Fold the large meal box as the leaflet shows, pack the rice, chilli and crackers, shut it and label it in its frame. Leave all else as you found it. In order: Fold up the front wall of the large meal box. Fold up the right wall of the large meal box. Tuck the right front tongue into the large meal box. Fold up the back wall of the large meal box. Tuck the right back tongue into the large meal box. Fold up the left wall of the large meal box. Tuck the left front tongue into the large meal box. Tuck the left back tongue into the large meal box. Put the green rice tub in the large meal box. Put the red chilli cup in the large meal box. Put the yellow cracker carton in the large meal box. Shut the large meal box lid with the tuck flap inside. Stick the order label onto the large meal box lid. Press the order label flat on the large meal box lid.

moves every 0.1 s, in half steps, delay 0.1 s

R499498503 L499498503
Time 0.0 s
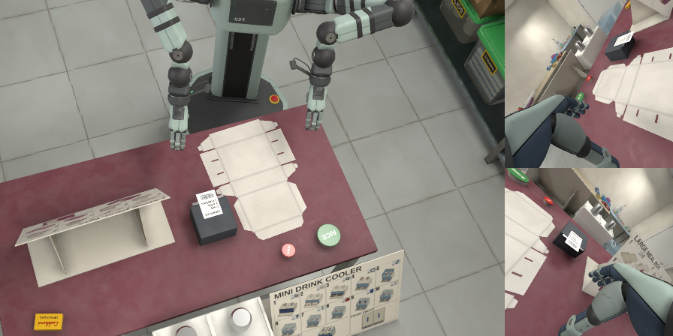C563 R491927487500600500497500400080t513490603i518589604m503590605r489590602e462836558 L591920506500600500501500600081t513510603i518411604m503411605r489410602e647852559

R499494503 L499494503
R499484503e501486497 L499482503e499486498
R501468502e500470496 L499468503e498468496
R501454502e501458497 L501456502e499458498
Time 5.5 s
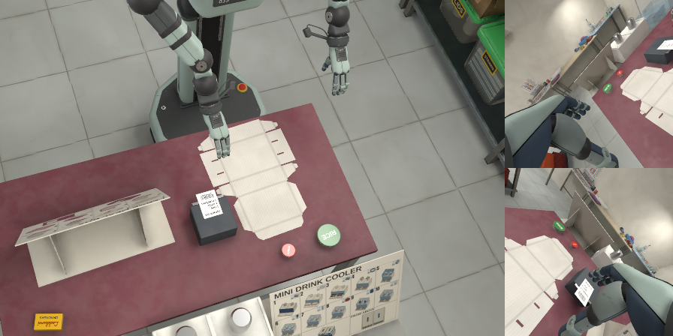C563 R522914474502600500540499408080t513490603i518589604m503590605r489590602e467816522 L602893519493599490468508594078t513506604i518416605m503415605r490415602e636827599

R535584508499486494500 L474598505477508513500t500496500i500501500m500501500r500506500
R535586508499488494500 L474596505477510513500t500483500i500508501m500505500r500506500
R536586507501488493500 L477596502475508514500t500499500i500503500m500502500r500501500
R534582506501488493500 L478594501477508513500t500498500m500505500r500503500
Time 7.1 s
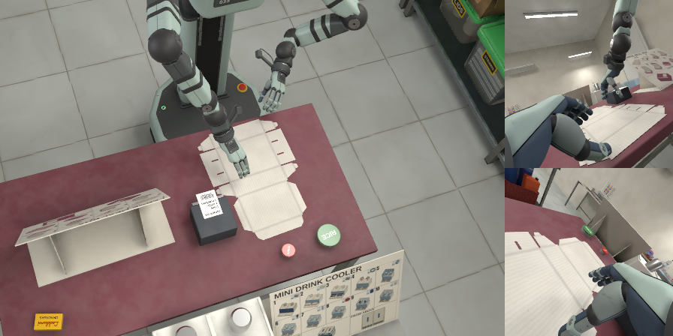C563 R537949476511599502556496417080t513490603i518589604m503590605r489590602e479844508 L556951533453564440479558579053t513493604i518428606m503428605r490428602e628909598

L477506513e482522513
hold
hold
hold
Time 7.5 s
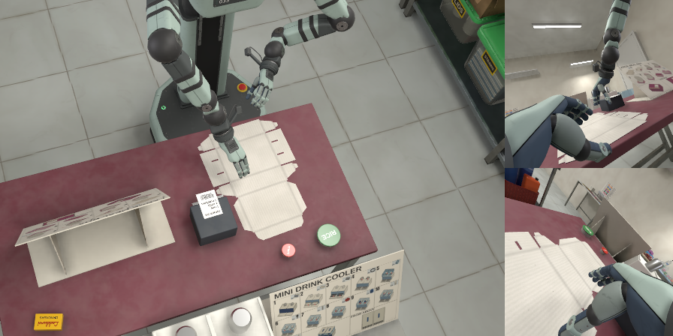C563 R537949476511599502556496417080t513490603i518589604m503590605r489590602e479844508 L548953537449558437478562575053t513493604i518428606m503428605r490428602e622917602

hold
hold
R497496503
hold
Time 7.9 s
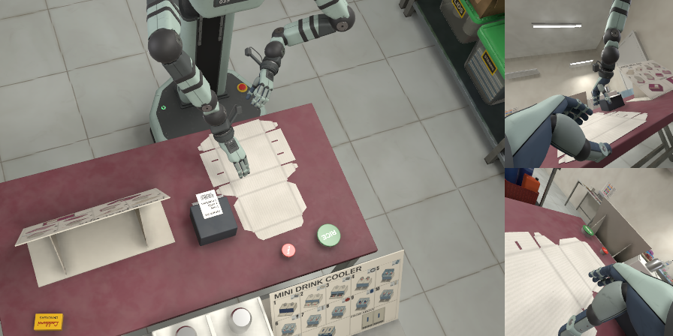C563 R537949476511599502556496417080t513490603i518589604m503590605r489590602e479844508 L549953537449558437478562575053t513493604i518428606m503428605r490428602e622917602

R499498503
hold
hold
R503530501500498500500
R504560500
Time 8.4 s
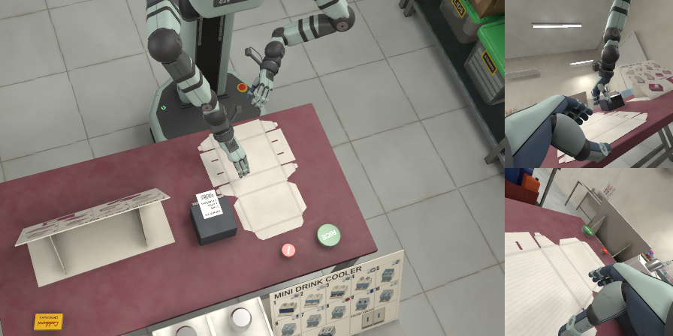C563 R537949476511599502556496417080t513490603i518589604m503590605r489590602e479844508 L549953537449558437478562575053t513493604i518428606m503428605r490428602e622916602

R504566498e516562491
R504554498498498501500e508552494
R501540502e507540497
R499526503e508528498
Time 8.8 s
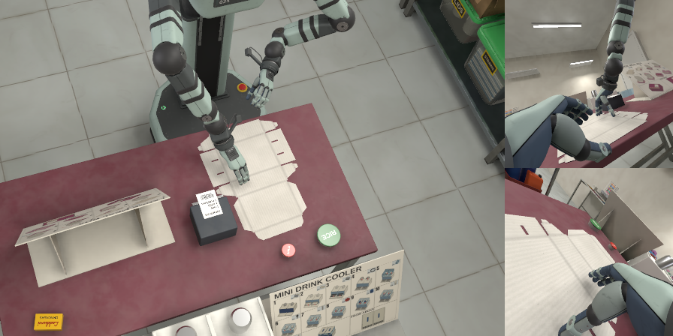C563 R538963476510599502557496418080t513490603i518589604m503590605r489590602e482855506 L549953536449558437478562575053t513493604i518428606m503428605r490428602e622917602

R499512503
hold
hold
R509504520
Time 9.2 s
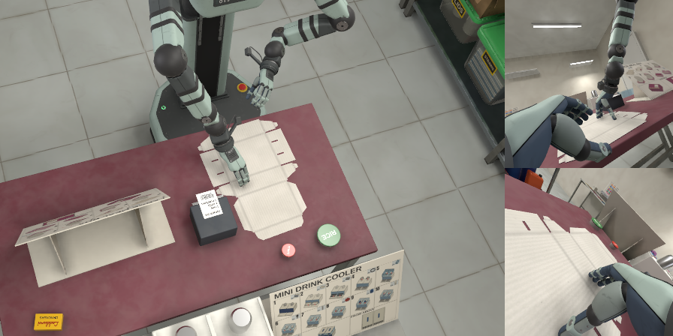C563 R538965476510599502557495418080t512489603i518589604m503590605r489590602e483858506 L549953537449558437478562575053t513493604i518428606m503428605r490428602e622916602

R521504541
R529504557
R530504561t503501501
R532504560
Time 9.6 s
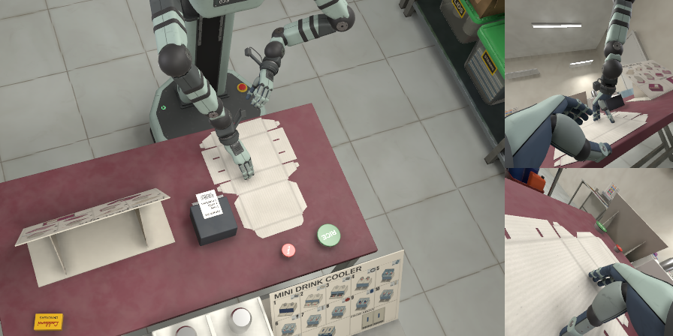C563 R543965484510599502557496418080t510489603i518589604m503591605r489590602e486858506 L549953537449558437478562575053t513493604i518428606m503428605r490428602e622916602

R532504560502500499500t504501501
R527504554
R520504544t504501501m500498501
R510504526
